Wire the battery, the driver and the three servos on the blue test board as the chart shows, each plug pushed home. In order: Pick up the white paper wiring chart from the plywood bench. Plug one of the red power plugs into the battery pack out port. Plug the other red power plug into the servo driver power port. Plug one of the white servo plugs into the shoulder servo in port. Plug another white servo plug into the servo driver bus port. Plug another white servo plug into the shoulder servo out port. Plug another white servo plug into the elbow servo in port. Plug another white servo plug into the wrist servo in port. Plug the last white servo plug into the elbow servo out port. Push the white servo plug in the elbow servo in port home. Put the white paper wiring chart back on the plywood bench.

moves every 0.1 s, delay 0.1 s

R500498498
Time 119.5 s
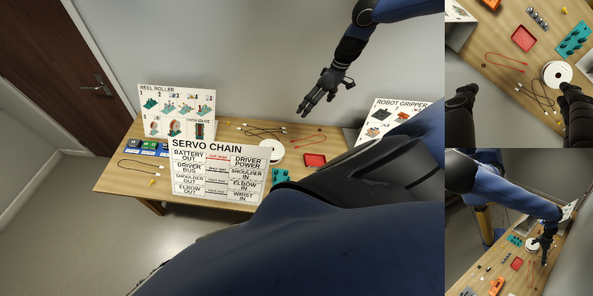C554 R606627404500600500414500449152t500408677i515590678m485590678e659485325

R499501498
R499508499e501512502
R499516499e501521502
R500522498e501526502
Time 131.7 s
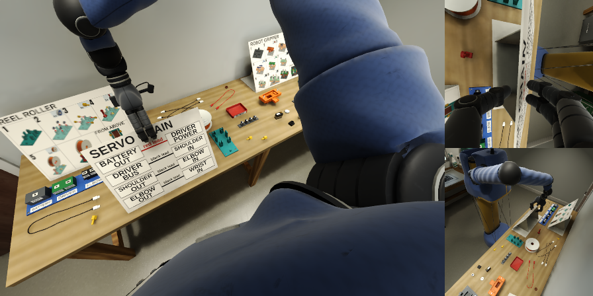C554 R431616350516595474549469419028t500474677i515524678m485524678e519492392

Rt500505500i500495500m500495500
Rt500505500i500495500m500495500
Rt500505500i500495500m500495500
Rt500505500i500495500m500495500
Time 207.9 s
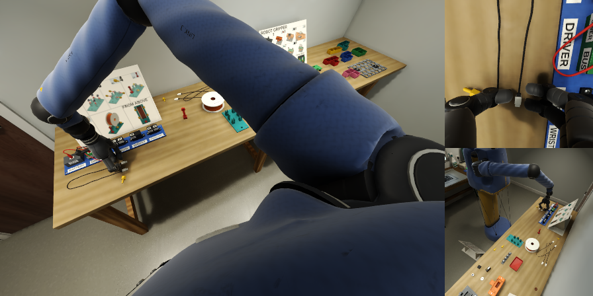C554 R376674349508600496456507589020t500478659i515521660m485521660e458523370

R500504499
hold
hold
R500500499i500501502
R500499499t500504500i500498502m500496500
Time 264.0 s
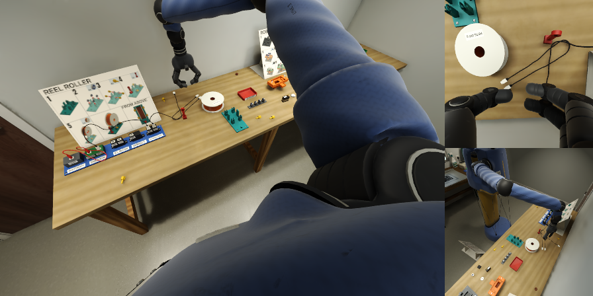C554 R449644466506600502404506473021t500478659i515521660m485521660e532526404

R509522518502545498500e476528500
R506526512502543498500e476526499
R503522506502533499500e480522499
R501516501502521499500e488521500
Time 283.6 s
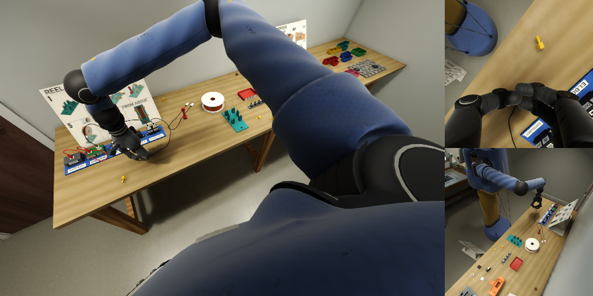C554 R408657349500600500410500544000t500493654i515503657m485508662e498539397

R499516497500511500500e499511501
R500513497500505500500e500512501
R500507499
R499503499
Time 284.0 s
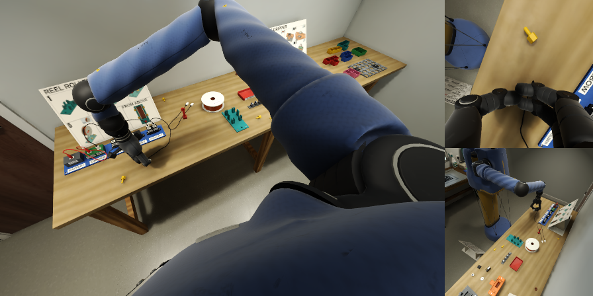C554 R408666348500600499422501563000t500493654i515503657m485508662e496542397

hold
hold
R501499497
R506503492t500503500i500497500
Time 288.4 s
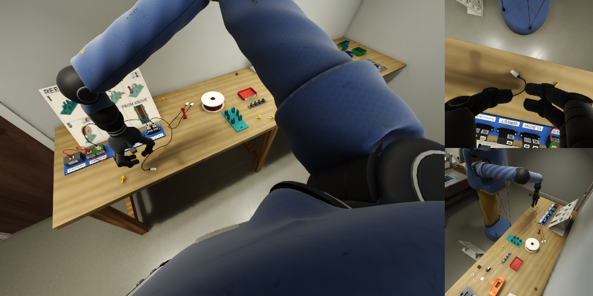C554 R413649343500600501429501430017t500479658i515518659m485518659e496515393

R500488498501453499500e499481494
R500488498501453499500e500481494
R500488499501453499500e499481493
R499490498501453499500e499481493
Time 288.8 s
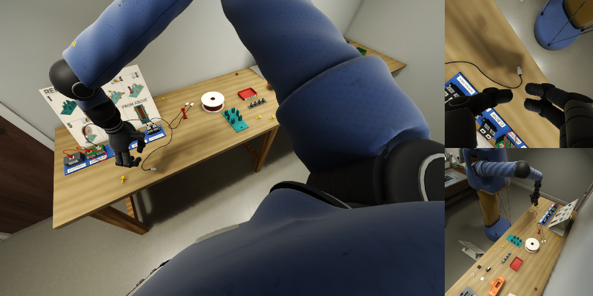C554 R413644343500600502492502400020t500478659i515520660m485520660e495506390

R499493497501453499500e498484493
R500498497501454499500e497488493
R500504497501454499500
R500507498501453499500
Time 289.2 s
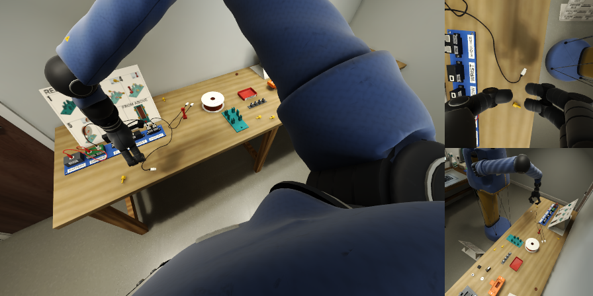C554 R413642342499600503559503419020t500478659i515520660m485521660e494498386

R500509498502452498500e492493494
R500509498502453499500e490492492
R500509497502454499500e492493493
R500509498502453499500e492494493
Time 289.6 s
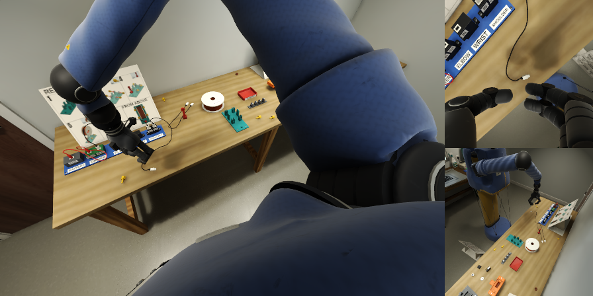C554 R413646342498600504597503477020t500478659i515520660m485521660e490495383

R500508499502453498500
R500508499502453498500
R500509498503453498500
R500509498503453498500e488494490
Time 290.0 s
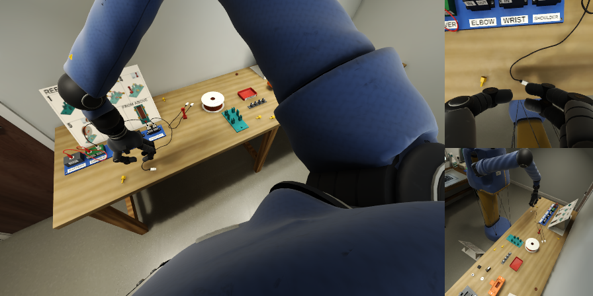C554 R413650342497600505589500546020t500478659i515520660m485521660e486492379

R499509498503453497500e486492488
R499509498504454496500e483495487
R500509498504454494500e478494482
R499508498504457492500e475495480
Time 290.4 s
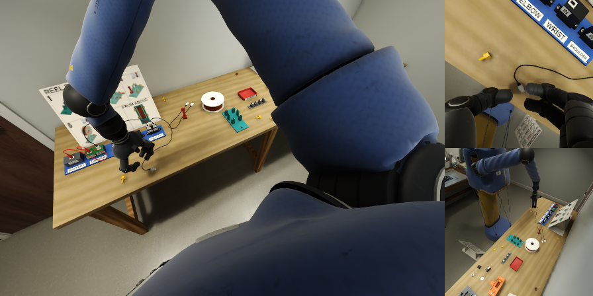C554 R413655342497600508537494593020t500478659i515520660m485521660e480489374

R498506499503468492500e481505489
R499505498501481493500e490514501
R501503499500492495500e495513504
R500501500500497498500
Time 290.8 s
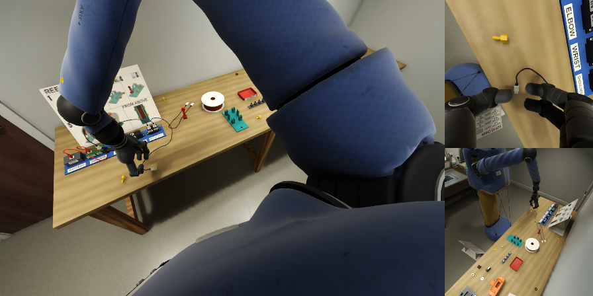C554 R413658342503599511488489599020t500478659i515520660m485521660e472489369

hold
hold
hold
hold
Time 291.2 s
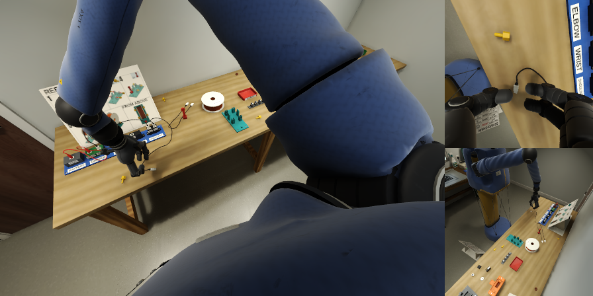C554 R413659342504599511485490598020t500478659i515520660m485521660e471491369

hold
R500516497503500500500e490520503
R500532496504499500500e487541511
R500536496503499500500e489543512
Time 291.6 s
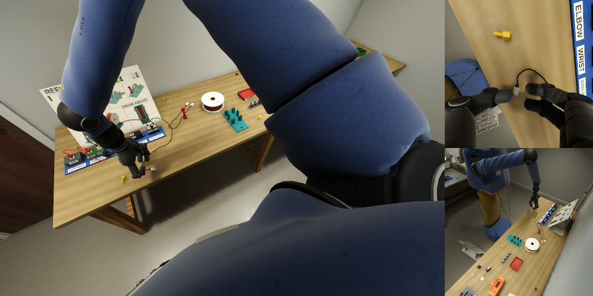C554 R413664341505599513485487598020t500478659i515520660m485521660e470493369

R500529498e496538513
R500519498e501533513
R501511498e504525512
Re502513506
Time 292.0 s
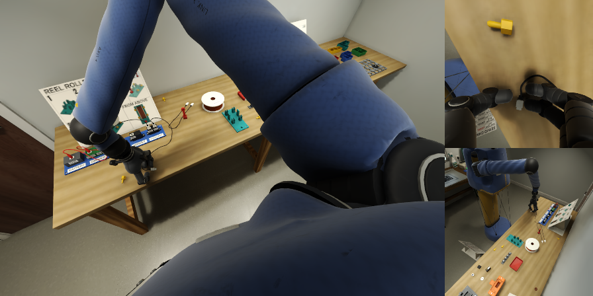C554 R413675341504599515484486598020t500478658i515520660m485521660e468510375

R500502499501500500500
Rt500499502
R500501500
Rt500498503
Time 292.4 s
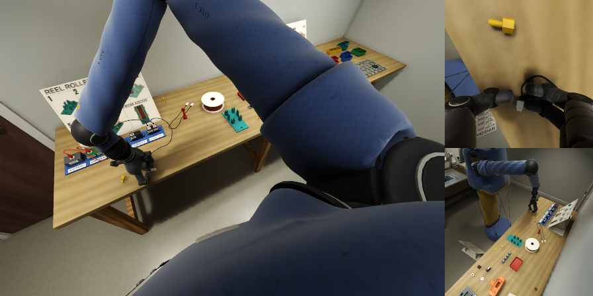C554 R413675341504599515484486598018t500479657i515520660m485521660e468513376

hold
R500501500502500500500t500497503
R500499501506500500500e495508499
R501497501510500501500t500497504e493513499
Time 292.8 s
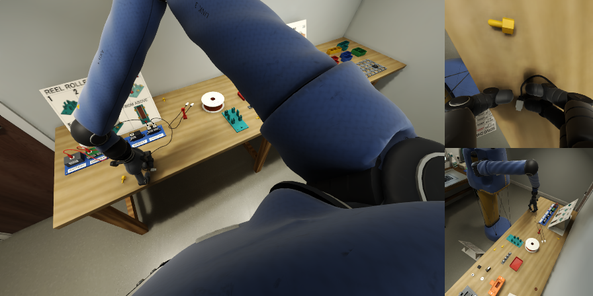C554 R413675341504599516484484598019t500479658i515520660m485521660e468512376

R501498500508500501500
R501501499
hold
Rt500499501
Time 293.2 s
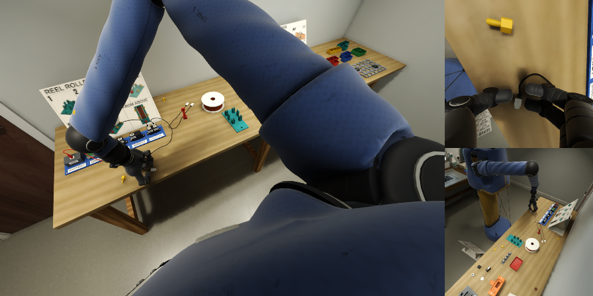C554 R413674341503597524485477596020t500478659i515520660m485521660e466515376

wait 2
R500502500
R500502501t500504500i500496500m500496500
Rt500505500i500495500m500495500
Rt500505499i500495500m500495500
Rt500505500i500495500m500495500
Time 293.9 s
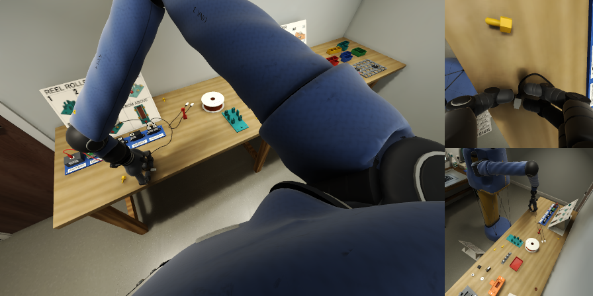C554 R413674342503597524485477596014t500481659i515517660m485517660e466515376

Rt500504500i500495500m500495500
Rt500504500i500495500m500495500
Rt500504500i500495500m500495500
Rt500504500i500495500m500495500
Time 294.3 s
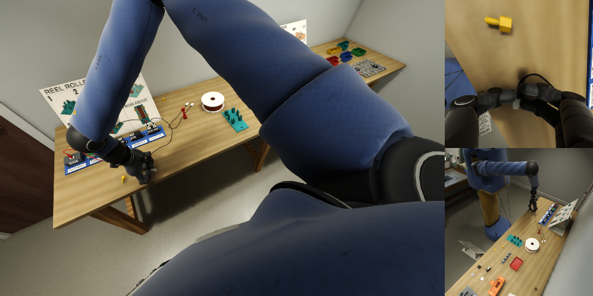C554 R414674342503597524485477596004t500485659i515511660m485512660e466515376

R500500499t500500499i500499499m500499499
Rt500501498i500499499m500498498
Rt500505497i500497498m500495497
Rt500505498
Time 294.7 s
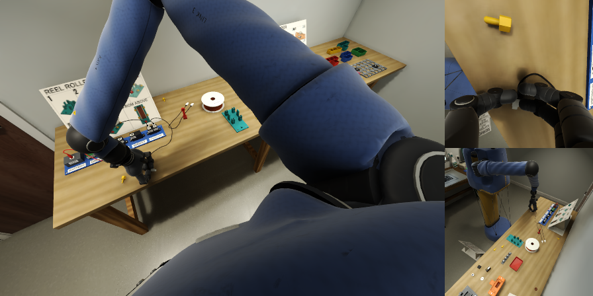C554 R414675342503597524485477596002t500486658i515508659m485511660e466515375

hold
hold
R500500500495501499500
R499500501490502498500
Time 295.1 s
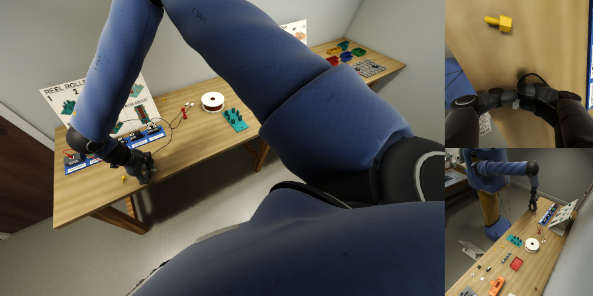C554 R414675342503597524485477596000t500486659i515506659m485512661e466515375

R500500502487502499500
R500500502487502499500
R500500501490502499500
R499501500493502499500
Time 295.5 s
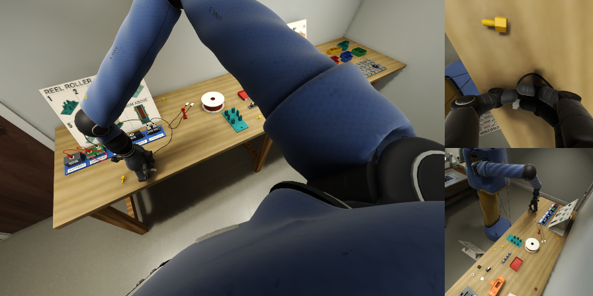C554 R414675342506600506487495599000t500486659i515506659m485512661e476518383

R499502498496501499500
R500503498
hold
hold
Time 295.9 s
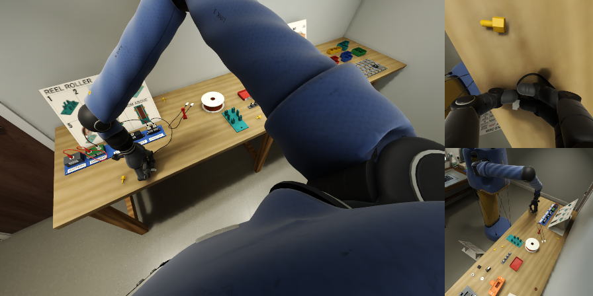C554 R413675342508600501488500599000t500487658i515506659m485512660e478520385

hold
R500499499t500504498m500494498
R500497499t500505498
R500493498t500504498
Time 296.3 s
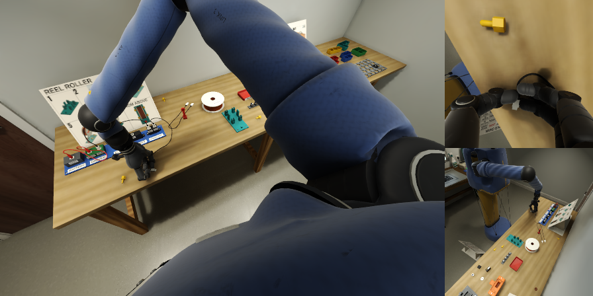C554 R413675342508600501488500599000t500487658i515506659m485511660e479520385

R500488498t500503498m500495498
R500485498
R500485498
R499488499
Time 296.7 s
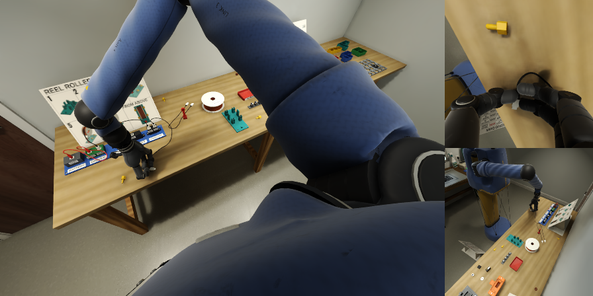C554 R414671342507600501488500599000t500487659i515506659m485511660e480517385

R499492500
R499496499
hold
hold
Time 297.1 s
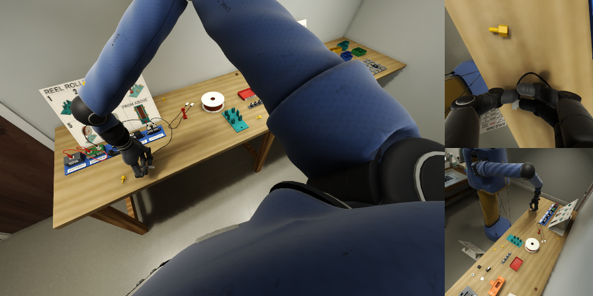C554 R413668342507600501488500599000t500487659i515506659m485511660e481514385

hold
R500489498503503502500
R500478498507505505500
R499466499513502513500
R496460501518498521500
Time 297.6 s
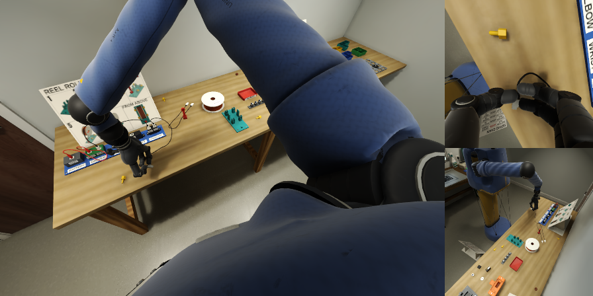C554 R414664342504600505492495600000t500487659i515506659m485511660e482511384

R489461506517494526500
R480468511514493529500
R472479517510496532500
R467488521506501534500
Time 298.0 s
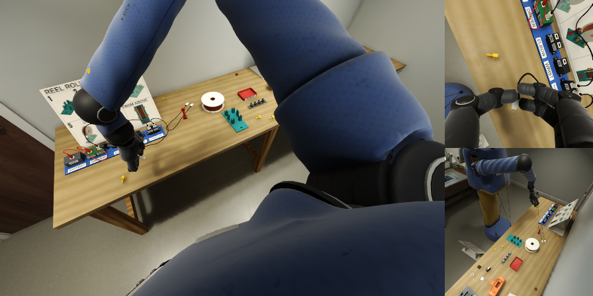C554 R407648346468591526493470595000t500487659i515506659m485511660e491500386

R466495523504508534500e538554531
R465498522504514534500
R464499520505520532500t500504498
R464500519506523528500e478570504
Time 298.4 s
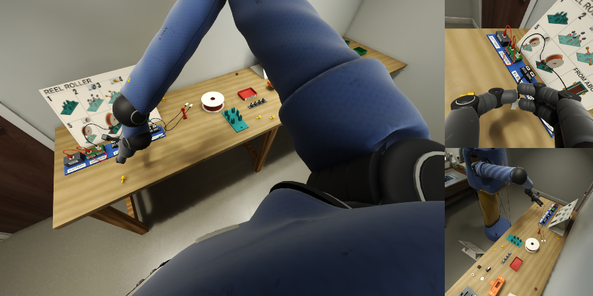C554 R391644355433564537519466592000t500487658i515506659m485510660e503518396

R470502514506520522500t500504498m500495498
R477503509505516516500t500505498i500498499
R482503508505514513500m500494497
R482504508505514512500t500505497i500497499
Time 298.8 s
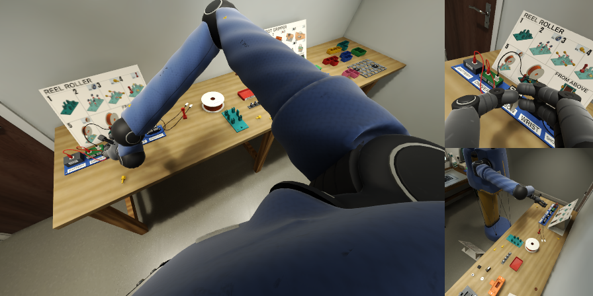C554 R379643363431539561554473579000t500488658i515506659m485510661e500552398

R475508512508518514500t500506497i500497499m500493496e471548483
R468515517511524517500m500492496e454549472
R471517516510521515500e452534471
R480516511508514510500t500507496i500497499m500491496e464518476
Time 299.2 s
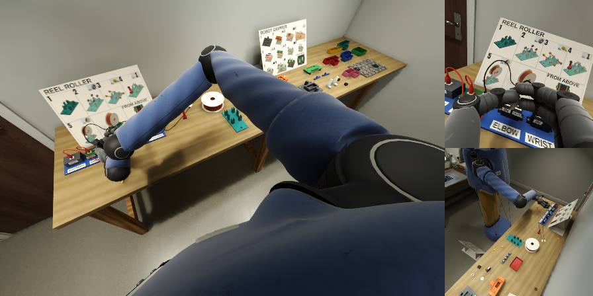C554 R368646370445520581579480558000t500489658i515504658m485510661e490578391

R490511508505508506500e478507485
R496507504
R499503502501501501500m500491495
R499501500t500505497i500499500m500493496
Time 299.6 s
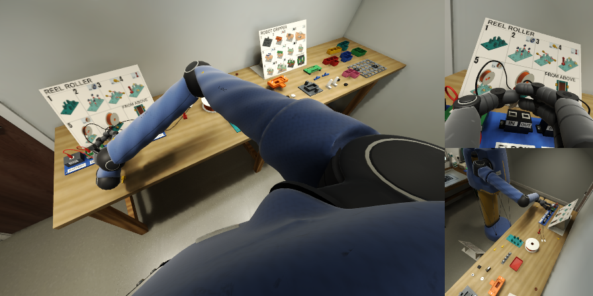C554 R363651375456509589588485545000t500490658i515503658m485510661e481583385

Rt500503498i500500501m500494497
hold
hold
hold
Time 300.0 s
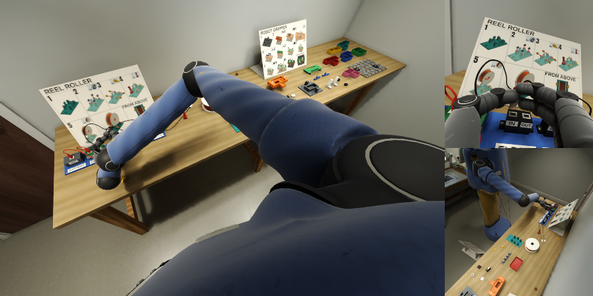C554 R363651375456509589588485545000t500489658i515503659m485510661e480583384

R502499495496499500500
R504499492490496501500
R508500489481491502500
R510499487473486502500t500505497i500499499m500493496
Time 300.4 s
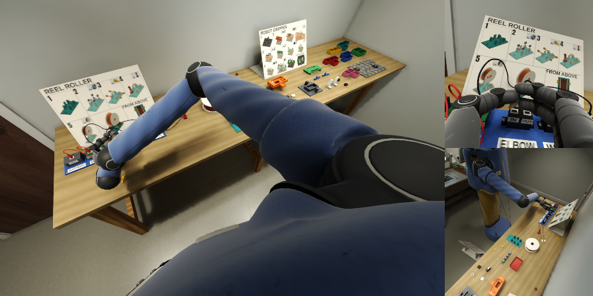C554 R364652374454515587587488548000t500489658i515503659m485510661e484584386

R511499486470483500500t500504498m500494497
R510499485471480497500t500504498m500496498e566495524
R508499484472478494500t500504498i500498499m500497499e563501518
R507499484473477491500i500497499e553503512
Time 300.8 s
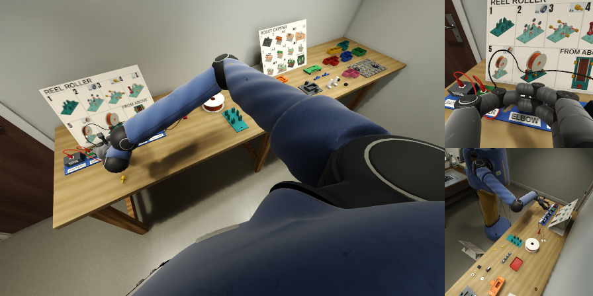C554 R368653367437546562574511567000t500491657i515504659m485505659e507583396

R507499485476478487500t500505498m500496498e534496508
R507500486477480484500i500496499e514485506
R505499485478485479500t500506497i500496498m500495497e487472504
R504500485479491474500t500506496i500495498
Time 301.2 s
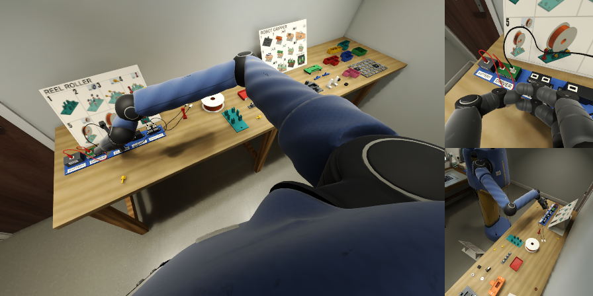C554 R370654360434572521554526580000t500492658i515503659m485505659e521582400

R503501483481505473500t500507496m500494497
R503505483485521474500
R503508485488531477500i500495497
R502510487490537481500e445478481
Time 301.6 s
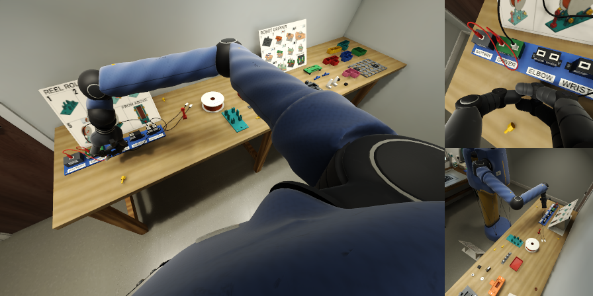C554 R373656353464593501568526568000t500492658i515503659m485504660e502571397

R502513490492541485500i500494497e453461484
R501514493492544487500m500494497e457455484
R500516496491545489500e465456485
R499516498491545491500t500507496e472459486
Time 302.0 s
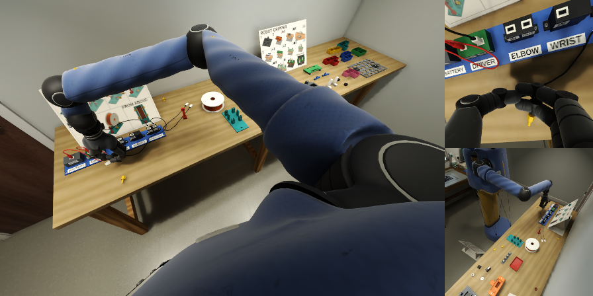C554 R375662349487599501598512514000t500493658i515503659m485502659e483558390

R500513499493536494500m500496498
R500510499495524497500
R501507499497512499500
R500503499499505499500
